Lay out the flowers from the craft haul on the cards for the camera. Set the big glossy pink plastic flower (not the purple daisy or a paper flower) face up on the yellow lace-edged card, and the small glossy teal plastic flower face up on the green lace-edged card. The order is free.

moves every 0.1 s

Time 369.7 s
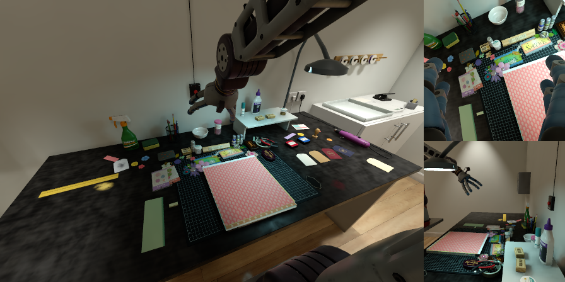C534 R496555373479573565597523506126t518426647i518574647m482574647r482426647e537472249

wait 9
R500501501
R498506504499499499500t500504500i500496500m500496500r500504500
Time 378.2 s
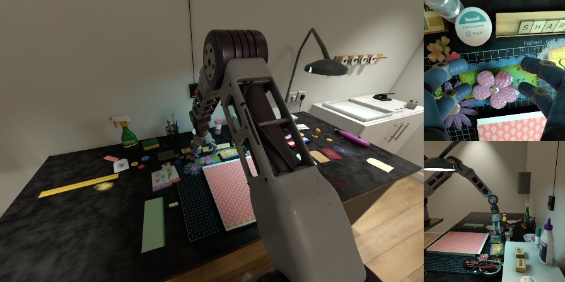C534 R485637417504597522596490525065t518459642i518540641m482540641r482460641e506512337

R502505498501505497500t500499500
R500508499t500502499
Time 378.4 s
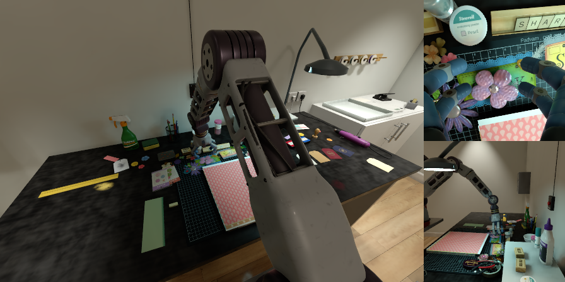C534 R485637417508597523597487521065t518459642i518540641m482540641r482460641e505512337

R500509500t500501499
R500509500
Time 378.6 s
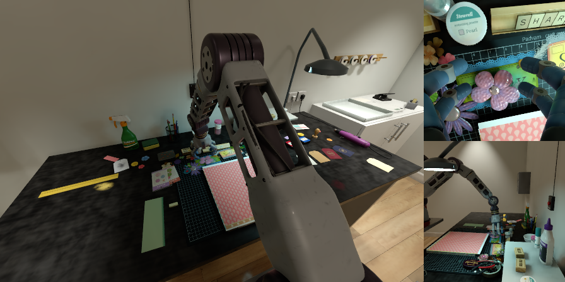C534 R485639417508597523597487521064t518460641i518540641m482540641r482460641e505513338

R500508500
R500508500t500502498i500498498m500498498r500502498
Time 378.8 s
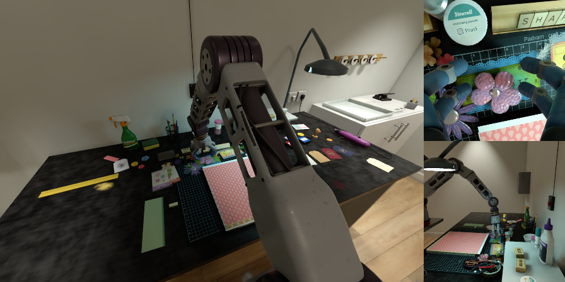C534 R485641417508597523597487521064t518460641i518540641m482540641r482460641e505514338

R500507501t500503499i500497500m500497500r500502500
R501506501t500505499i500493499m500493499r500507499
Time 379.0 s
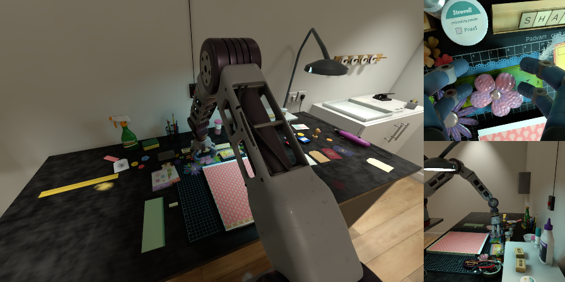C534 R485643417508597523597487521060t518462640i518538640m482539640r482462640e504515339

R501504501t500501497i500499497m500498497r500502497
R501503500t500500501i500497499m500497499r500503499
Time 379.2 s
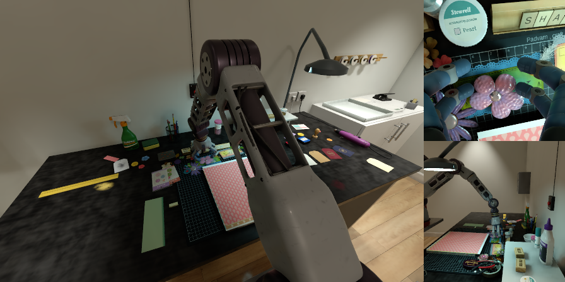C534 R486643417508597523597487521054t518464639i518535639m482535639r482464640e504516339

R500503499t500502500i500496499m500496499r500505499
Rt500503500i500495499m500495499r500505499
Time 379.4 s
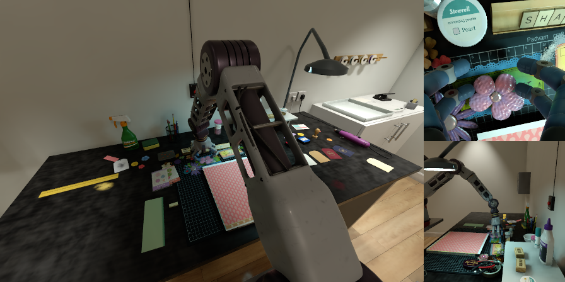C534 R486644417508597523597487521054t518464640i518534639m482534639r482465638e504516340

R501502499
Rt500502498i500497498m500497498r500503499
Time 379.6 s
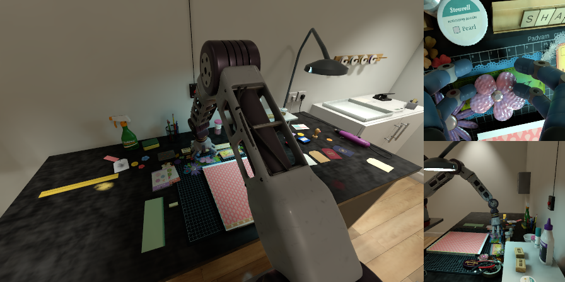C534 R486644417508597523597487521049t518466639i518531638m482532638r482468638e504516340

Ri500498498r500503498
Rm500497497
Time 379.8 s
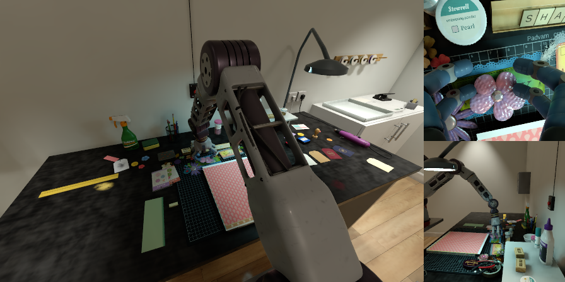C534 R486644416508597523597487521046t518467638i518530637m482532637r482468637e504516340

Rt500501499r500503498
Rt500501498i500499498m500497497r500503498
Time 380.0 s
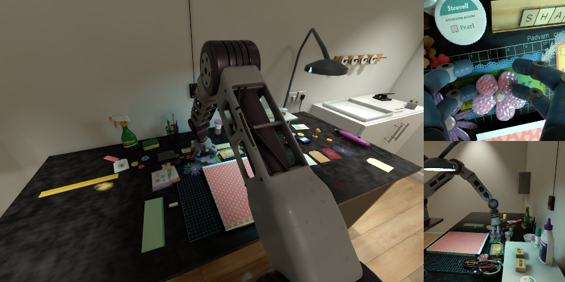C534 R486644416508597523597487521045t518468637i518529636m482530635r482470636e504516340

Rt500501498i500499498m500498498r500502498
Rt500497498i500506499m500505499r500495499
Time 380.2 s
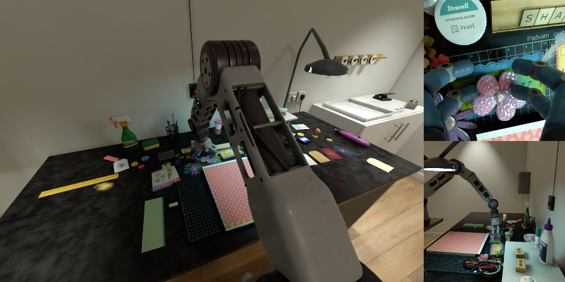C534 R486644416508597523597487521044t518468636i518528635m482529634r482471635e504516340

Rt500501495i500503496m500502497r500498496
Rt500503496i500501497m500500497r500499497
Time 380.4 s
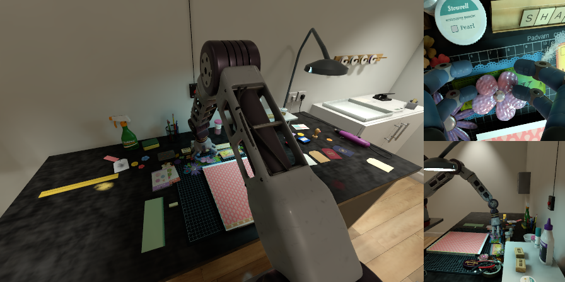C534 R486644416508597523597487521048t518467634i518532634m482531633r482468634e504516340

Rt500504497i500498497r500502497
Rt500500499i500501500m500501500r500499500
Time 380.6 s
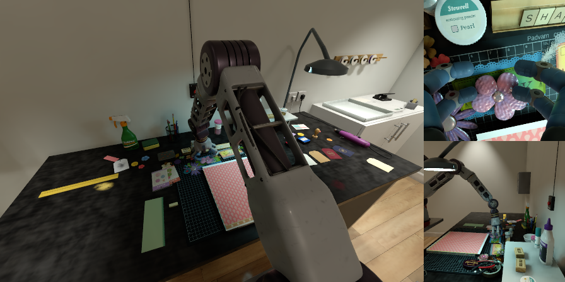C534 R486644416508597523597487521044t518470631i518530631m482530631r482470631e504516340

Rt500501499i500498499m500499499r500502499
hold
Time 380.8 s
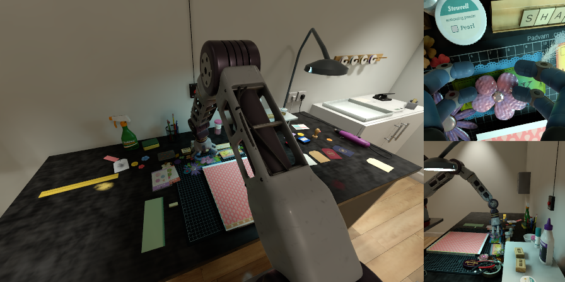C534 R486644416508597523597487521044t518470631i518531631m482530631r482469631e504516340

hold
Ri500499500m500499500
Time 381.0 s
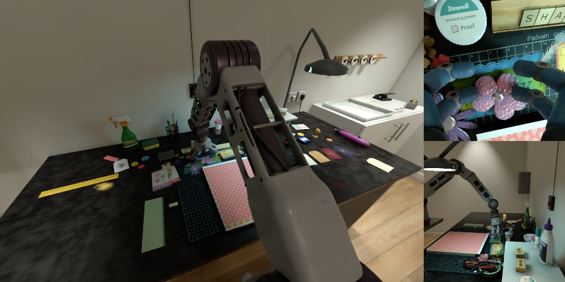C534 R486644416508597523597487521042t518471630i518529630m482529630r482471630e504516340

hold
hold
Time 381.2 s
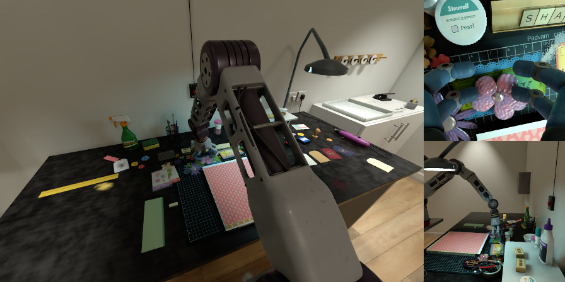C534 R486644416508597523597487521041t518471630i518529631m482529630r482471630e504516340

hold
hold
hold
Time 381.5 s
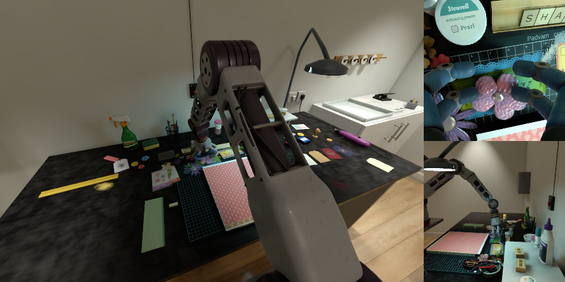C534 R486644416508597523597487521041t518471630i518529631m482529630r482471630e504516340

hold
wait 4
R500496499501500502500t500498500i500503500m500503500r500497500
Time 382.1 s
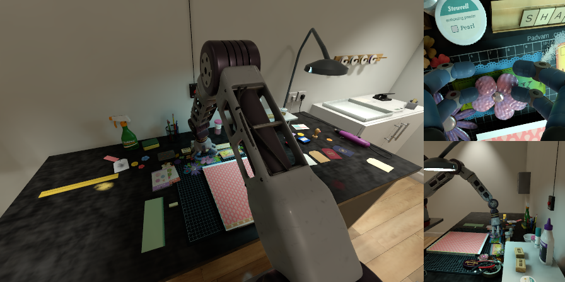C534 R486644416508597523597487521041t518471630i518529631m482529630r482471630e504516340

R501492498503500505500t500494504i500506504m500506504r500494504
R502487494504499508500t500491509i500509509m500509509r500491509
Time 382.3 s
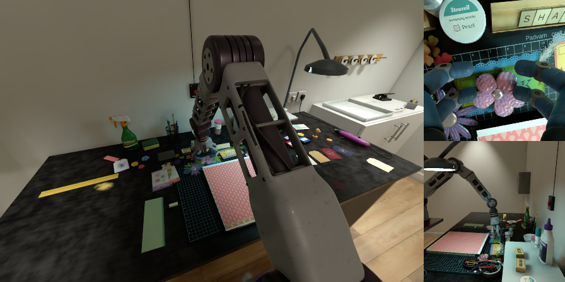C534 R486642416503597525597491521049t518467632i518532633m482532633r482467633e506514338

R503487490504499510500t500492510i500509510m500509510r500491510
R503488485505499511500
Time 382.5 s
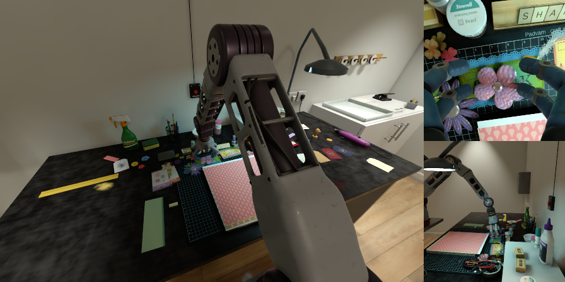C534 R486639414496596528598498522061t518462640i518539640m482539640r482461640e508510336

R503493482505500511500t500497503
R503496483504500509500t500499501
